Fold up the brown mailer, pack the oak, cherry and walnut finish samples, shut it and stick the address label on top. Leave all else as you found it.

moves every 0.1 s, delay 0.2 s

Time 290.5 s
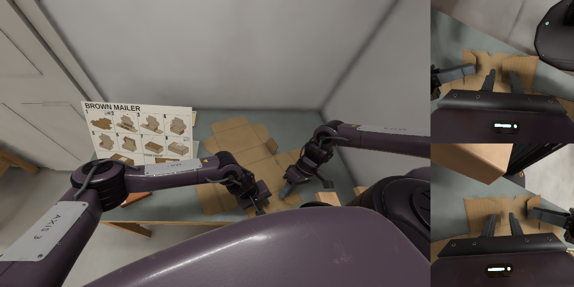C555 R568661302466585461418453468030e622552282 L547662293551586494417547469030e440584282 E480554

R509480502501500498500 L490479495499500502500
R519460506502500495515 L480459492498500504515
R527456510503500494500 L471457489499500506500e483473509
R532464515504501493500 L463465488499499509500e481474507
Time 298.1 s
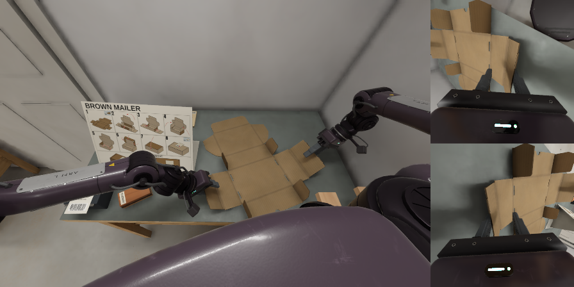C555 R598647340448584484421445472045e619553287 L499647304552583519422555472045e394570265 E480554

R464474486503501498500 L535474512499500503500
R461479485503501499500 L539479513499500503500
R458486484503502500500 L541485513
R457493484503501501500e501504487 L542492514
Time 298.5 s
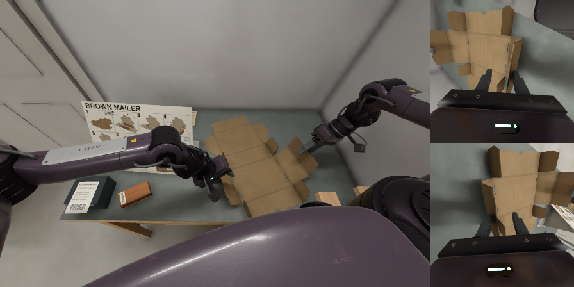C555 R584635335451586490419450471045e625549273 L513635310548586517419551471045e407564277 E480554

R458499484 L540500514
R465502487500500501500 L532503511
R498497498500501499500 L497498498500500500500
R533489510501500498500 L461492485500500501500e464493490
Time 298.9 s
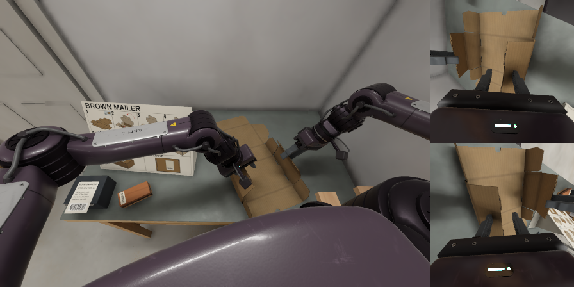C555 R566633328450587493418451470045e626550266 L531633316547587517418549470045e425563286 E480554

R547490515501500498500 L447501480e453496483
R547495517 L449516481500500501500
R540492519501500498500 L453524482
R528488522501502495475 L458522484499500501460
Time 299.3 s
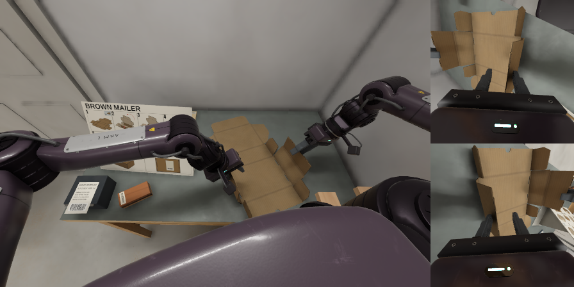C555 R579630333452588494417453470045e627549266 L516634311545588517418548470045e416562283 E480554

R505489523500513491500 L473513489500500501460
R485492524499525489500 L490504495500500501460
R477495524498532488500 L499500498500500500500
R476497524498534488500
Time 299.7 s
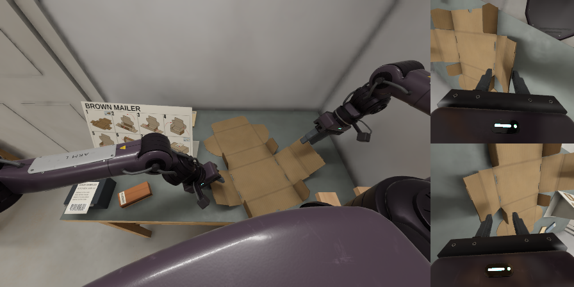C555 R587626343461592500409461483039e626549270 L502641305544588516417547470045e401565273 E480554

R477498524499535488500 L499500499500500500464
R477498522499535488500
R477497521498535488500 L499499499
R478497520498533489500
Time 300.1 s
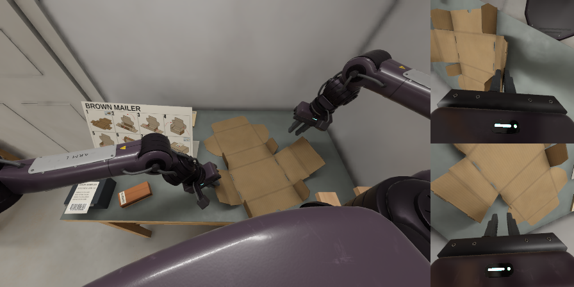C555 R577625354482598513408479533020e623549279 L502641305544588516417547470002e401565273 E480554

R486498512499520493500 L500499499
R496498502500507497500
hold
hold
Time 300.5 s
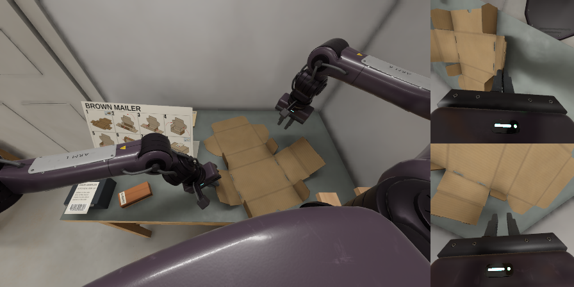C555 R570625361500599514425491566020e616550295 L503641305544588516417547470002e402565272 E480554

hold
hold
R498500500
L498499499
